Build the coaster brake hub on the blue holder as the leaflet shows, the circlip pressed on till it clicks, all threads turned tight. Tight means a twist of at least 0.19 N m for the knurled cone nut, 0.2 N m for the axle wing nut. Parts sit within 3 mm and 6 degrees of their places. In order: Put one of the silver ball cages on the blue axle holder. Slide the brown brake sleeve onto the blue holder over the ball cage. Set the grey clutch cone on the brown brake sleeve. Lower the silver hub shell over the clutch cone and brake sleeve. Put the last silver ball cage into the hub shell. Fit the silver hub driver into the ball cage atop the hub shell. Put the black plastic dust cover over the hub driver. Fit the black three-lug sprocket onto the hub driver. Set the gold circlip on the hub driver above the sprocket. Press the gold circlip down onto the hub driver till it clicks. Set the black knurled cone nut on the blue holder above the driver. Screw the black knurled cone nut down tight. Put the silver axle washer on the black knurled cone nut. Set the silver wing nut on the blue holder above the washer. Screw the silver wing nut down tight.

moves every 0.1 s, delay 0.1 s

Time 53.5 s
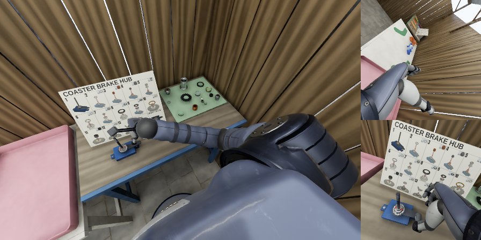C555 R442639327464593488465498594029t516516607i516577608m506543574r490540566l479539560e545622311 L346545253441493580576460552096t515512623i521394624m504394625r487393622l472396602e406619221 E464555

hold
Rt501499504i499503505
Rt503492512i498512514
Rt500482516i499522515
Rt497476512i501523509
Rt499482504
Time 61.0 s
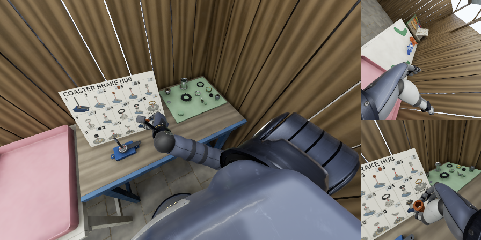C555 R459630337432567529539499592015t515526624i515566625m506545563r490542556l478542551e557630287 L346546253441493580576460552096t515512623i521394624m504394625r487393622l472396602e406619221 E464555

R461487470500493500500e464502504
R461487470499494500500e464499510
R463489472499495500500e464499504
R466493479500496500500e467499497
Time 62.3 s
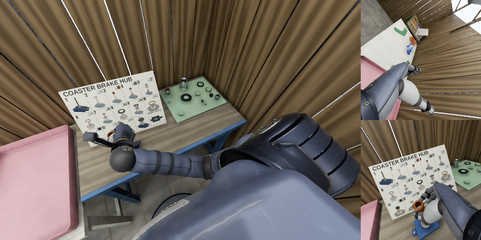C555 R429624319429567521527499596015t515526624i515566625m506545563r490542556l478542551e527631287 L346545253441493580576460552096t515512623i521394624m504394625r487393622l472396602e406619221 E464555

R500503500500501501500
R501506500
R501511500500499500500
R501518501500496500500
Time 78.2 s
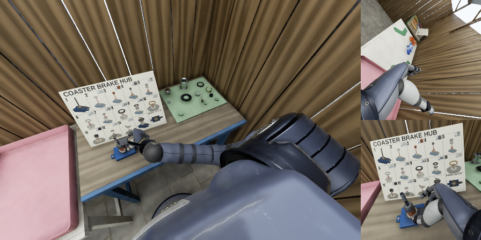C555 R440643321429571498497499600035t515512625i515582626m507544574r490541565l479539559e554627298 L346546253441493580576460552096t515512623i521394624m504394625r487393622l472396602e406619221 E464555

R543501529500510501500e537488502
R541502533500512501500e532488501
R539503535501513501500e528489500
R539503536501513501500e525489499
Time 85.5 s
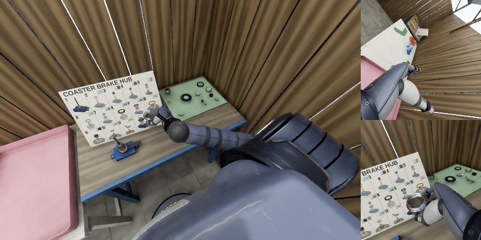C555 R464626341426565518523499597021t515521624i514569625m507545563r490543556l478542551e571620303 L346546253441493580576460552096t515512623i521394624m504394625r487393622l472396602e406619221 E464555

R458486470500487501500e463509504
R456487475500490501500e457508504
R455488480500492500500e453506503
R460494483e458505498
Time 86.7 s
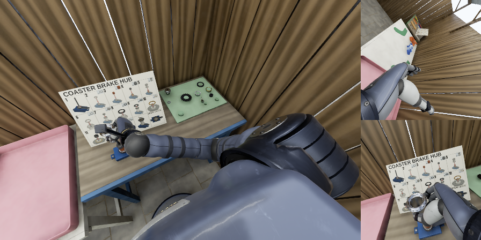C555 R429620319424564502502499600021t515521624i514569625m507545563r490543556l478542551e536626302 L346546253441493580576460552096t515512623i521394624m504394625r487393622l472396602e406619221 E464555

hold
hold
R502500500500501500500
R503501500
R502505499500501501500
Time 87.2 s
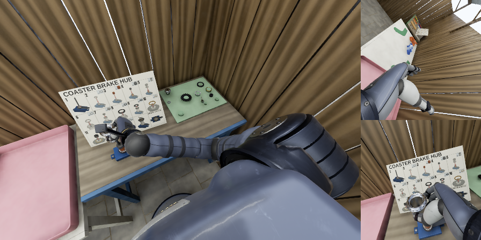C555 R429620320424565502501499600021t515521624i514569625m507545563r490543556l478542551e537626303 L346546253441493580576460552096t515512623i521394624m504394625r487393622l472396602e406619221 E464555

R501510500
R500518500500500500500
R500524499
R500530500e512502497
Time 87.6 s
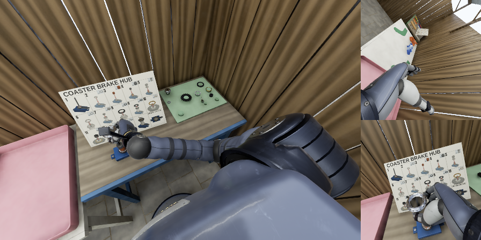C555 R429625320423564502502499600021t515521624i514569625m507545563r490543556l478542551e539627301 L346546253441493580576460552096t515512623i521394624m504394625r487393622l472396602e406619221 E464555

R501532500500499500500
R501533500
R501531500
R501525500
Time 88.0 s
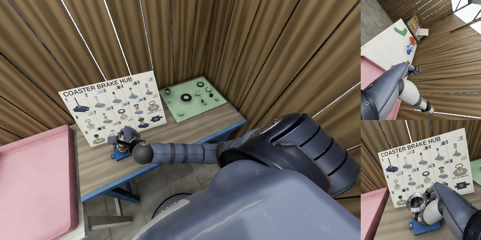C555 R429639320423564501501499600021t515521624i514569625m507545563r490543556l478542551e544628298 L346546253441493580576460552096t515512623i521394624m504394625r487393622l472396602e406619221 E464555

R500517499e503500499
R500512500
R501508501
R501504500
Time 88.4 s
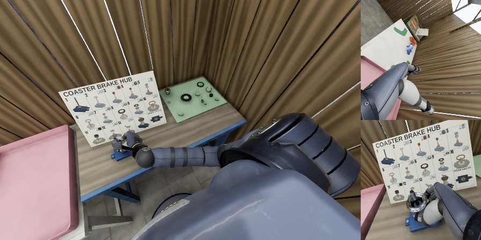C555 R429648320423564501501499600021t515521624i514569625m507545563r490543556l478542551e545629297 L346546253441493580576460552096t515512623i521394624m504394625r487393622l472396602e406619221 E464555

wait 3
Rt503525493i504476492
Rt502522495i503480495
Rt501506501i501500502m500499503r500500502
Rt500485502i499521502m499499506r500499504l501498502
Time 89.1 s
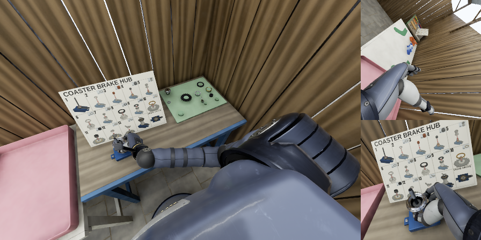C555 R429649319423564501501499600021t515521624i514569625m507545563r490543556l478542551e546629296 L346546253441493580576460552096t515512623i521394624m504394625r487393622l472396602e406619221 E464555

Rt500474500i499530499m500497508r500498507l501499503
Rt501470497i501531496m500499508r500498507l501498507
R500501500t501480497m500500506
Rt500490498r500499503
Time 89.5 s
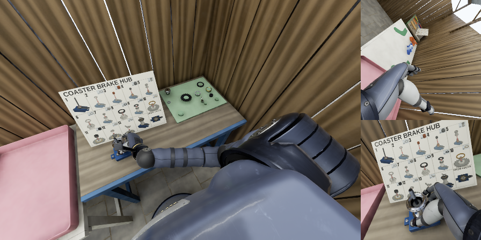C555 R429649320423564501501499600057t515498625i514598626m507542571r490541562l479540555e546629297 L346546253441493580576460552096t515512623i521394624m504394625r487393622l472396602e406619221 E464555

Rt500496499r500500502l500500502
hold
hold
hold
R511498500
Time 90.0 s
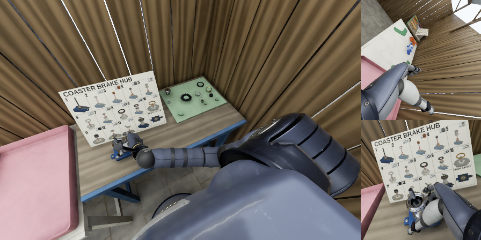C555 R429649319423564501501499600071t515488623i515605624m506543574r490540566l478540559e546629296 L346546253441493580576460552096t515512623i521394624m504394625r487393622l472396602e406619221 E464555

R522496500
R531495502
R535495505t500509502i500490502e534492506
R536497515500502499500t500516501i500483499e535488511
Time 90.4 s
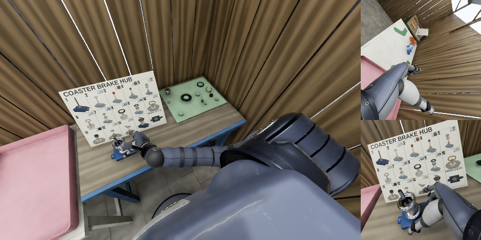C555 R439647320423564502501499600071t515488623i515605624m506543574r490540566l478540559e554628297 L346546253441493580576460552096t515512623i521394624m504394625r487393622l472396602e406619221 E464555

R536499526499503498500t500515499i500484496e533485514
R536501533499504498500t500510495i500487488e531484515
R535502536499506497500t500509489i500495492e528483514
R535501537499507496500t500509486i500496493e525482513
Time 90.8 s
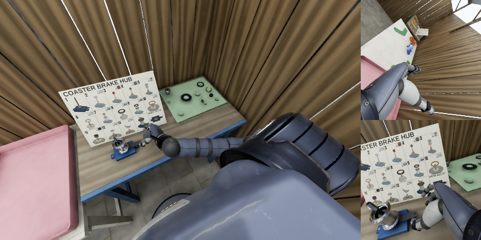C555 R456647332425566505506500600042t516506621i516583617m506543574r490540566l478540559e569621302 L346545253441493580576460552096t515512623i521394624m504394625r487393622l472396602e406619221 E464555

R536501537499507496500t500508492i500497497e523481512
R536502537499507496500t500506502i501489493m500500498r500500499l500500499e522481512
R535502537499508495500t500501498i500498496m500501500r501500500l500499500e520480512
R535501537499508495500t500504497i500498501m500500499r500500499e518480511
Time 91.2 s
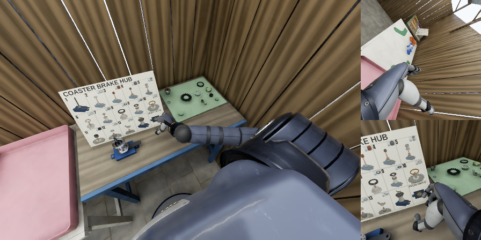C555 R472648348431571511517501598029t516516614i516575610m506543573r490540565l478540559e580613308 L346545253441493580576460552096t515512623i521394624m504394625r487393622l472396602e406619222 E464555

R535501537499508496500t500498496i499505500m500500501r500500501e518479510
R535501536498508496500t500498497
R535501536498508496500i500502498
R536502537499507495500t500499499
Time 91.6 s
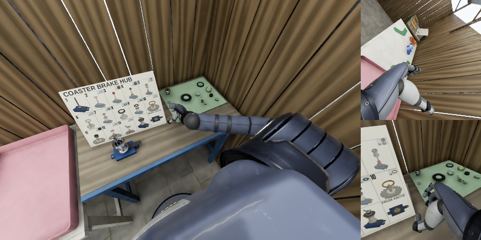C555 R488649365437576518529502596031t516515609i515579609m506543574r490540566l478539559e587604312 L346546253441493580576460552096t515512623i521394624m504394625r487393622l472396602e406619221 E464555

R536502537499507495500e512480509
R535501536499508496500e510480510
R535500537499508496500
R535501537499508495500
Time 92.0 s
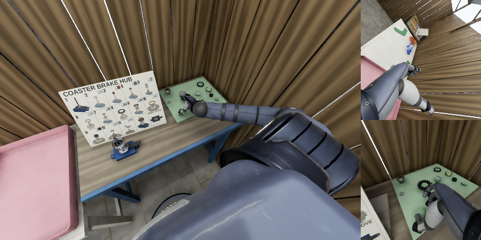C555 R504649381444580523540502592032t516515608i516579609m506543574r490540566l478539559e593595316 L346545253441493580576460552096t515512623i521394624m504394625r487393622l472396602e406619221 E464555

R535501537499507495500
R535501537499507496500
R536501536499507496500e501489507
R534501535499507496500e499491508
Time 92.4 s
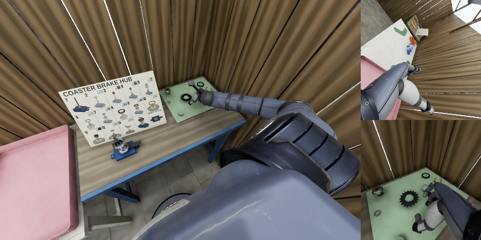C555 R520650397452584527550501587032t516515608i516579609m506543574r490540566l478539559e595590318 L346545253441493580576460552096t515512623i521394624m504394625r487393622l472396602e406619221 E464555

R533501534499506496500e497494507
R528502529499505497500e497497505
R522501524500503498500e497498504
R516501516500502499500
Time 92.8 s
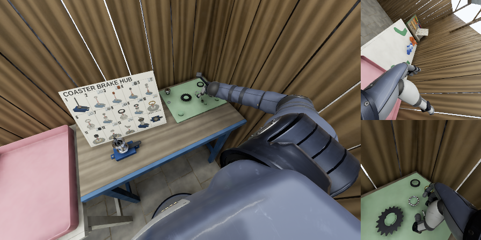C555 R534651411458586529557500582032t516515608i516579609m506543574r490540566l478539559e594587321 L346546253441493580576460552096t515512623i521394624m504394625r487393622l472396602e406619221 E464555

R510499510
R505500505500501499500
hold
hold
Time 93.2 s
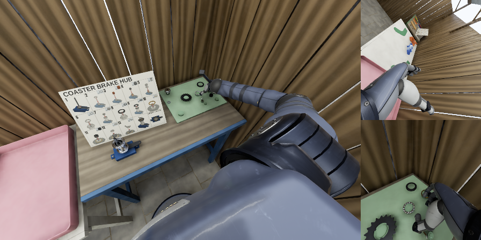C555 R538651415460587529558499581032t516515608i516579609m506543574r490540566l478539559e593586322 L346546253441493580576460552096t515512623i521394624m504394625r487393622l472396602e406619221 E464555

hold
R494505503
R489510507
R486514511
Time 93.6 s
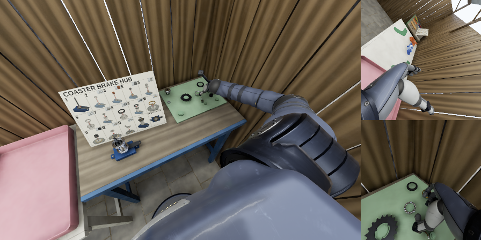C555 R536653416460587529558499581032t516515608i516579609m506543574r490540566l478539559e592588323 L346545253441493580576460552096t515512623i521394624m504394625r487393622l472396602e406619222 E464555

R484516512
R487516508
R492513505
R496510503
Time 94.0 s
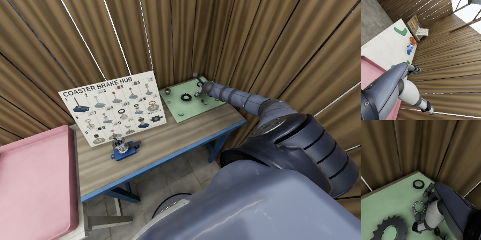C555 R530660420460587529558499582032t516514608i516579609m506543574r490540566l478539559e583595324 L346546253441493580576460552096t515512623i521394624m504394625r487393622l472396602e406619221 E464555

R498509501
hold
hold
hold
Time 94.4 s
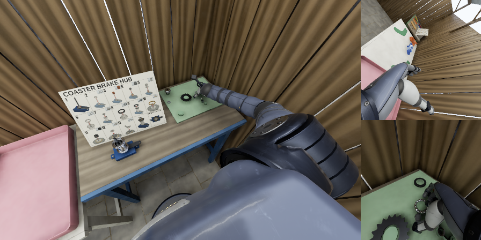C555 R529663421460587529558499581032t516514608i516579609m506543574r490540566l478539559e580598324 L346546253441493580576460552096t515512623i521394624m504394625r487393622l472396602e406619221 E464555

Rt501504498i501496498
R500500500t501505498i501495499
hold
Rt500505500i500495500
Rt500504500i500495500
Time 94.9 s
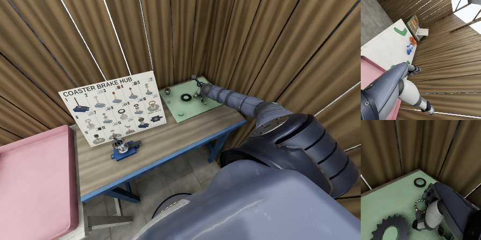C555 R529663421460587530558499581025t517519606i516574608m506543574r490540566l478539559e580598325 L346546253441493580576460552096t515512623i521394624m504394625r487393622l472396602e406619221 E464555

Ri500495500
Rt500498500i500499500
Rt500500499i501497499m500500499r500500499
Rt500503499i501495498m500500497r500500497l501501498
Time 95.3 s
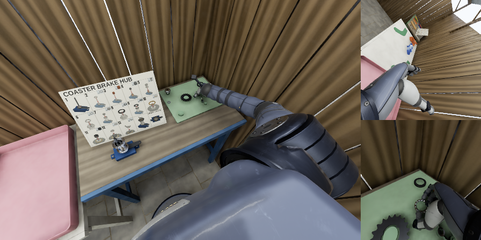C555 R529663421460587530558499581022t517520607i517571608m506543574r490540566l478539559e580598325 L346546253441493580576460552096t515512623i521394624m504394625r487393622l472396602e406619221 E464555

Rt500505499i501495498l501501497
Rt500506499i501493498m500500497r500500497
Rt500506498m500500497r500500497l501500498
Rm500500497r500500497l501500498
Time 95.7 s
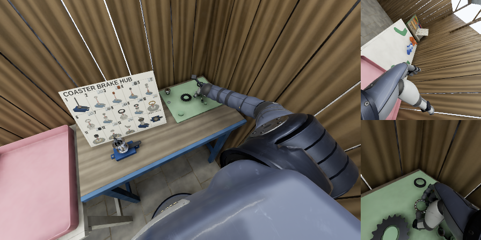C555 R529663421460587530558499581022t517520607i517571608m506543571r490540563l479540556e580598325 L346546253441493580576460552096t515512623i521394624m504394625r487393622l472396602e406619221 E464555

Rm500500497r500500497l500500498
hold
R500499500m500500497r500501497l500500498
R500494500
R500487499m500500497r500501498l500501498
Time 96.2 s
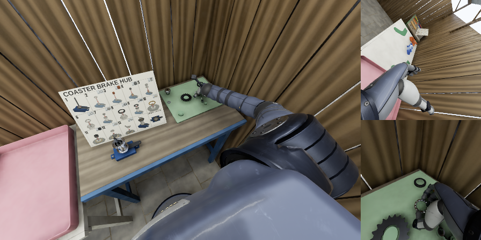C555 R529662421460587529558499581022t517521607i517571608m506543566r490541559l479540553e580598324 L346546253441493580576460552096t515512623i521394624m504394625r487393622l472396602e406619221 E464555

R496479493501499500500
R490475485500498500500m500501498r500501498l500501499e514487500
R481480472500496500500e515488498
R473487461500494500500
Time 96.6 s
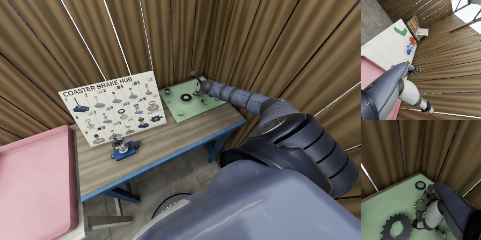C555 R526653417460587529556498583022t517521607i517571608m506544563r490542557l478541552e584594324 L346545253441493580576460552096t515512623i521394624m504394625r487393622l472396602e406619221 E464555

R468491457500492500500m500501499r499501499l500501499
R466490458500490501500
R466491458499489500500
R466491458499489500500e501500499
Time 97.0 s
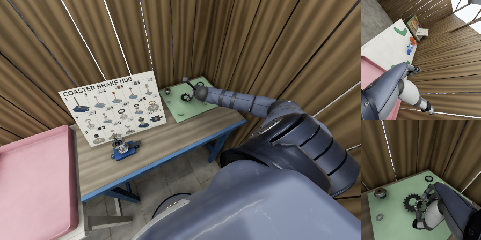C555 R512648398456586524545498589023t517521607i517571608m506545562r490543556l478542551e589593322 L346545253441493580576460552096t515512623i521394624m504394625r487393622l472396602e406619221 E464555

R466490458500489500500
R466490459500488500500
R465491459499488500500
R465490460499489501500e490509501
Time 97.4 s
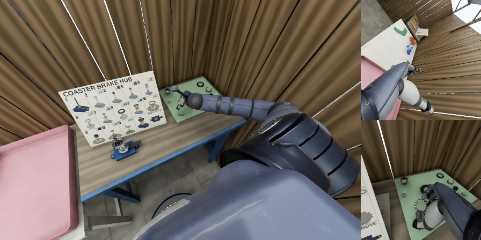C555 R497644379453587516529498596023t517521607i517571608m506545562r490543556l478542551e588594321 L346545253441493580576460552096t515512623i521394624m504394625r487393622l472396602e406619221 E464555

R464489461500489501500e487510502
R463490461500488500500e482514502
R462490463500488500500e478516502
R461490464500488500500e475516502
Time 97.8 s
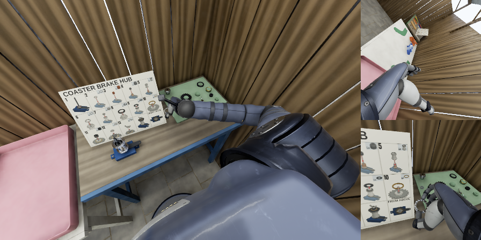C555 R480639362451587508513498599023t517521607i517571608m506545562r490543556l478542551e582599321 L346545253441493580576460552096t515512623i521394624m504394625r487393622l472396602e406619221 E464555

R460489464500488500500e471516503
R460490464499488500500e468515503
R460490465499488500500e466514502
R459489465500489500500e463513502
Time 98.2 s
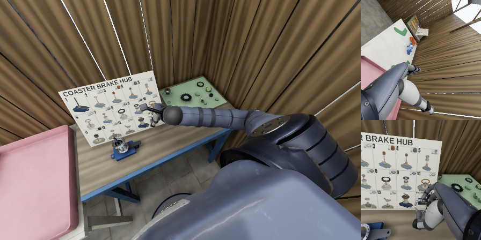C555 R462635346450587498495499600023t517521607i517571608m506545562r490543556l478542551e570607323 L346545253441493580576460552096t515512623i521394624m504394625r487393622l472396602e406619221 E464555

R459489465500489500500e461512501
R459490466500489501500e459510500
R458490468500491501500e457509498
R459490470500493500500e455507496
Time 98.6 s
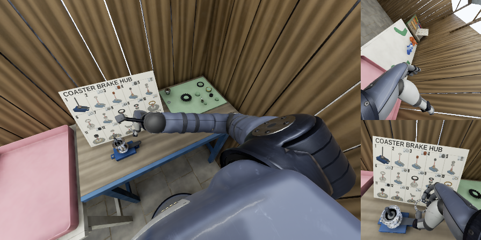C555 R444631331451586491478498598023t517521607i517571608m506545562r490543556l478542551e553612323 L346546253441493580576460552096t515512623i521394624m504394625r487393622l472396602e406619221 E464555

R463495475500496500500e459506494
R470500480500498500500e466505492
R479501486e477503493
R487500492
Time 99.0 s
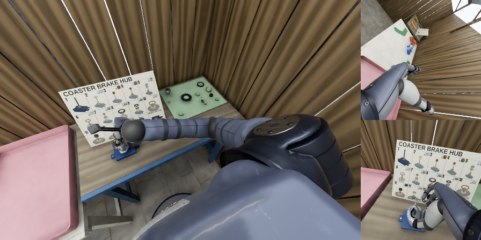C555 R429629320452587488473499596023t517521607i517571608m506545562r490543556l478542551e535615321 L346546253441493580576460552096t515512623i521394624m504394625r487393622l472396602e406619222 E464555

R494501496
hold
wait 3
R501501499
R502503499
